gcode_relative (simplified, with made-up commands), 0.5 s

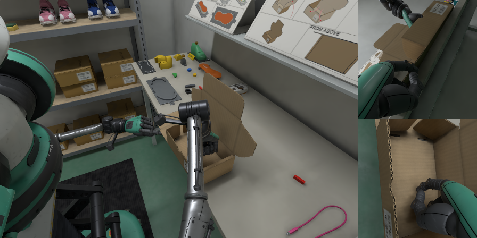R 491 -47 879, -12 -40 -91, 60 70 -39, 0, tips 33 78 95, 28 109 121, 5 40 64, -10 38 59, -22 38 54. L 418 232 797, 87 -19 -45, -23 66 -72, 0, tips 32 -77 94, 29 -110 121, 5 -40 64, -10 -37 59, -22 -38 54. Base. Camera 305 -367 1371, 27 72 -64, 92 -38 -4

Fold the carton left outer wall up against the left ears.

T2 G91 G1 X9.2 Y4.8 Z28.4 A0.0 B0.5 C-0.8 S0.0
